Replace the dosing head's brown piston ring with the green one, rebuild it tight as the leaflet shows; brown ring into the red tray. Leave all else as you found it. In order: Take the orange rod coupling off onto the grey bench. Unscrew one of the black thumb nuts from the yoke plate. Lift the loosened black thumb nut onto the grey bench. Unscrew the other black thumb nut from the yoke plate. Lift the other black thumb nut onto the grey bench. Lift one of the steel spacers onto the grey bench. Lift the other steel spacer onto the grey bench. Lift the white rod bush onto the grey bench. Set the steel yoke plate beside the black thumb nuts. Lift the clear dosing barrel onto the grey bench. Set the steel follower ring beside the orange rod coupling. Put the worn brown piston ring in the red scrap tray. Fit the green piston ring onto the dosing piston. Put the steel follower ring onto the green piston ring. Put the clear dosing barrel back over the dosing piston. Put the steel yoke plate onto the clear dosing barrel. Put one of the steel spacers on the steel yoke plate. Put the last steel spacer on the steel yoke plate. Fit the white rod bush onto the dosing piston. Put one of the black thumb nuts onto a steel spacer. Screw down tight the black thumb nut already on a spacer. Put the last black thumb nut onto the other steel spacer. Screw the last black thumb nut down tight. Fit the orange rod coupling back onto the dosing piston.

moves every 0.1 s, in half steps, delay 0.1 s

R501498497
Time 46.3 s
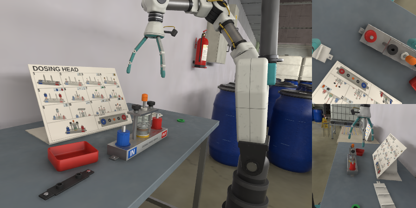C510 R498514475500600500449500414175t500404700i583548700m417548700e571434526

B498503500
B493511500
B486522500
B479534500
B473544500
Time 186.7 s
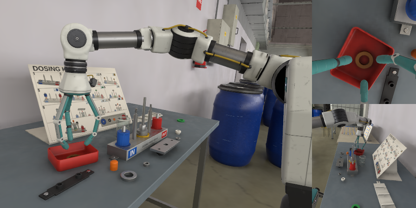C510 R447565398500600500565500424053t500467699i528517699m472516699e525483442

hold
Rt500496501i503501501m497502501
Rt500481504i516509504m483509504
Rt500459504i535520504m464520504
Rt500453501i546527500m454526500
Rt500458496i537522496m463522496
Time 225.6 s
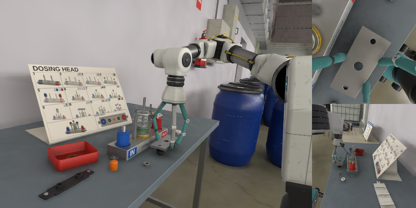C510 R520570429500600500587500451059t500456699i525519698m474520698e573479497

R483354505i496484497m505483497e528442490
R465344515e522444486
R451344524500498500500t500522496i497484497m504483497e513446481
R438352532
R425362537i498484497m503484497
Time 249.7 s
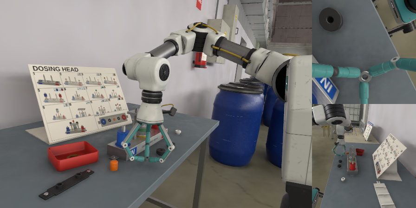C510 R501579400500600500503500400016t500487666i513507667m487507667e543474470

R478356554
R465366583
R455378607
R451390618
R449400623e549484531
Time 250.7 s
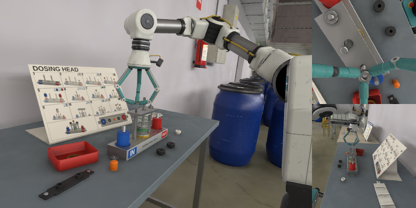C510 R488546431500600500503500400016t500487666i513507667m487507667e561464482

hold
hold
hold
hold
R501502497
R501504497
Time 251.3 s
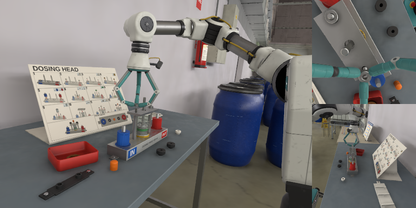C510 R488547431500600500503500400016t500487666i513507667m487507667e560465482

R501508497
R501510497
R501512497
R501512497
R501510497
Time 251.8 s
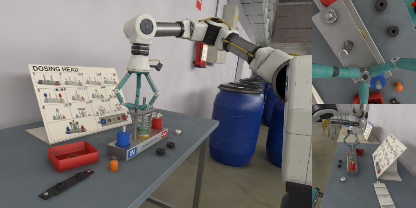C510 R488549431500600500503500400016t500487666i513507667m487507667e560465482

R501510497t500502499i495497497m506499498
R501510497
R501510497
R501510497
R501510497
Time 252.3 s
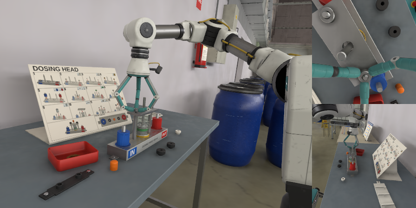C510 R488552431500600500503500400016t500487666i514507667m488508667e560467483

hold
hold
hold
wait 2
Rt500501500i497499499m503499499
Rt500500501i499500500m501500500
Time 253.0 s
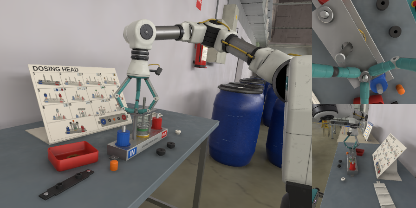C510 R488553431500600500503500400016t500487666i514507666m488508667e559467483

Rt500499500i501500500m499500500
R501498497t500498500i501501500m498501500
R501486497t500497500i502501500m498501500
R501466497t500497500i502502500m497502500
R504432498t500491500i507505500m492504500
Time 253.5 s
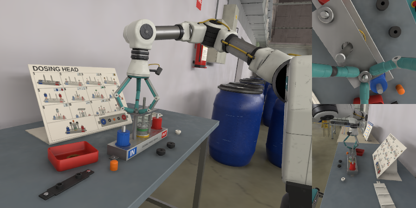C510 R488551431500600500503500400022t500484666i516508667m485509667e560467483

R509404505500498500500t500491501i506504500
R534402533500490500500
R563420564500480500500
R591462593502472499500t500499501m499500501e606506567
R605500609502466499500i500500501e622526578
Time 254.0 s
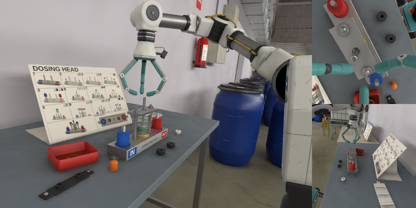C510 R493536437499600500509500400038t500475667i522512667m478513667e566462485

R606538611501466497500e622544578
R602564608499466498500e620562574
R597582601501468497500e614570566
R595594596501470497500e613576557
R591598593502470499500e612574547
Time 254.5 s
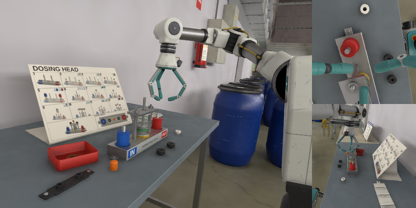C510 R514546460500600500531500405038t500474668i522512668m478513668e591470500

R590600591502470499500
R586604587502472499500
R578604577502476499500
R555596555500482500500
R533580531
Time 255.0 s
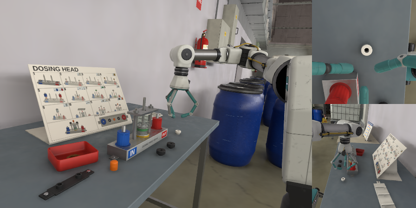C510 R531567478500600500549500413038t500474668i522512668m478513668e612485508

R516552512
R505526502502498499500
hold
hold
hold
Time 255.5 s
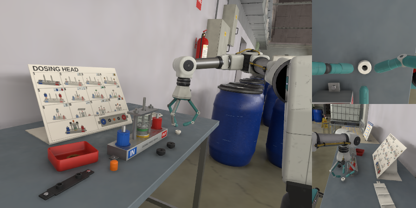C510 R534576481500600500552500415038t500474668i522512668m478513668e617491509

R501510497
R501524497
R500538496e499508503
R500542496
R501536497
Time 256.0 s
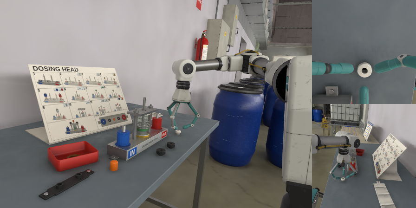C510 R534581481500600500552500415038t500474668i522512668m478513668e616492509

R501526497
hold
R501506497
hold
hold
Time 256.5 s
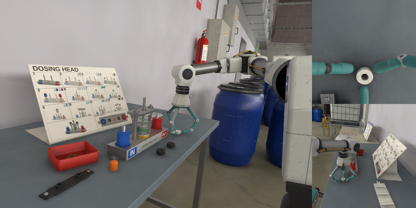C510 R534584481500600500552500415038t500474668i522512668m478513668e616493509

hold
Rt500503500i497499500m503499500
Rt500505500i495498500m505497500
Rt500505500i495498500
Rt500505500i495497500m505497500
Rt500505500i496497500m505497500
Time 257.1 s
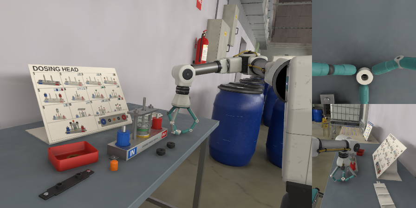C510 R534584481500600500552500415026t500480668i517510668m483510668e616493509

Rt500505500i496497500m505497500
Rt500501499i499499499m501500499
Rt500503497i496498497m503498497
Rt500505497i493496496m506496496
Ri494497497
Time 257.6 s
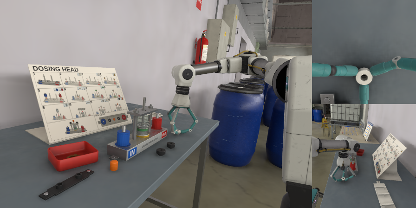C510 R534584481500600500552500415022t500483667i515509667m485509667e616493509

R501494497t500504498m506497497
R500474496
R497448493500502500500
R480414478500508500500
R463390460500514500500e463452490
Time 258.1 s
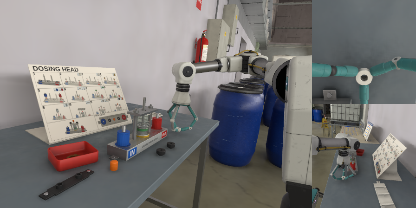C510 R534580480500600500551500414021t500483667i514509667m485509667e616492509

R443372444500520500500
R433366433500524500500
R430364430500528500500
R430366426500528500500e420426467
R428368425500528500500
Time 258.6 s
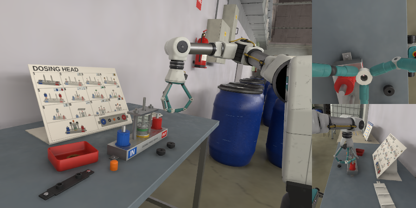C510 R522555470500600500538500408021t500483667i514509667m485509667e605480506

R424372422500528500500
R416388414500532500500
R406408406500536500500
R401442399500538500500e390450433
R402476401500538500500e394464433
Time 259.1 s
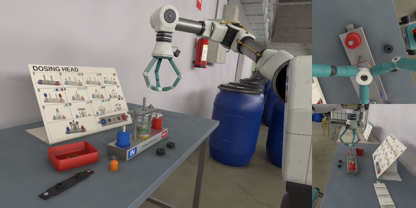C510 R505533454500600500517500401021t500483667i514509667m485509667e586465496

R428516427500528500500
R460540459
R488540483
hold
R504506498499500503500
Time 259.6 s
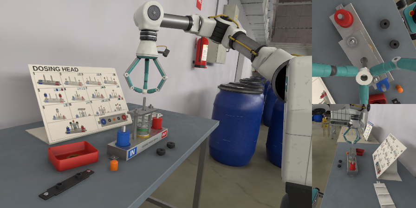C510 R494536442501600500502500400021t500483667i514509667m485509667e570462487

R501500497
hold
hold
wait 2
R503502497
R505506496
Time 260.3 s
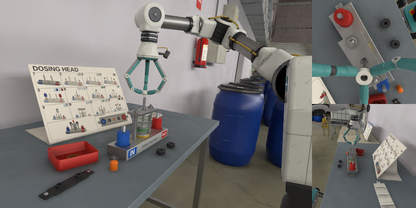C510 R494537442500600500502500400021t500483667i514509667m485509667e571463488

R505510496
R503510497
R503512497
R501512497
R501512497
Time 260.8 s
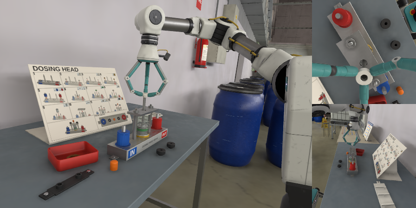C510 R495539442500600500502500400021t500483667i514509667m485509667e571463488

R501512497
R501512497
R501512497
R501512497
R501512497
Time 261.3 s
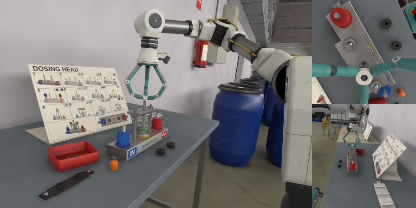C510 R495542442500600500502500400021t500483667i514509667m485509667e570465489

R500512496
R501512497
R501514497
R501514497
R501514497
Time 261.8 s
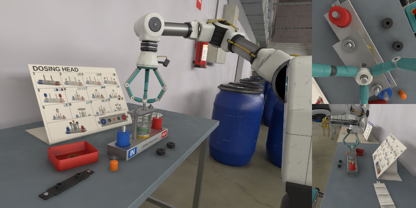C510 R495545442500600500502500400021t500483667i514509667m485509667e570466489

R501512497
R501512497
R501512497
R501512497
R501512497
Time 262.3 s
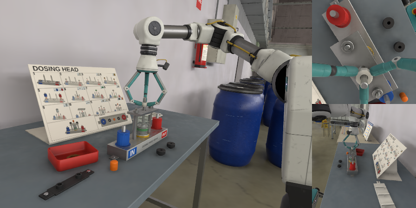C510 R495548442500600500502500400021t500483667i514509667m485509667e570467490

R501512497
R501512497
R501514497
R501514497
R501512497
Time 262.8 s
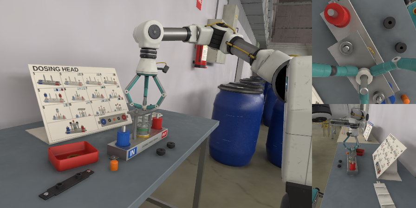C510 R495551442500600500502500400021t500483667i514509667m485509667e569468490

R501512497
hold
hold
R501498497t500503499i494496496m505497498
hold
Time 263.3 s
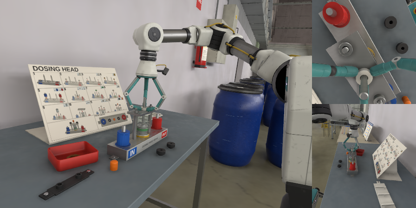C510 R495553442500600500502500400021t500484666i514509667m485509667e569469490

hold
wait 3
R500498496500498500500i495497498
Rt500501500i498499499m502499499
Rt500499500i500500501m500500501
R501496497500502500500i501500500m499501500
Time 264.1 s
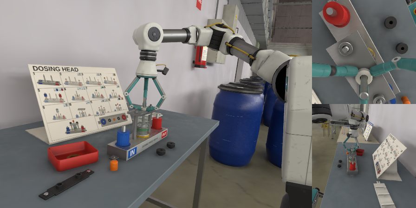C510 R495552442500600500503500400022t500483666i514509667m484509667e569469490

R501486497t500498500i501501500m499501500
R501468497t500498500i502501499m498501500
R503440497500498500500t500497499i503502499m497502499
R507416497500488500500t500498500m497501500
R524412494500458500500t500498501i503501501m498501500
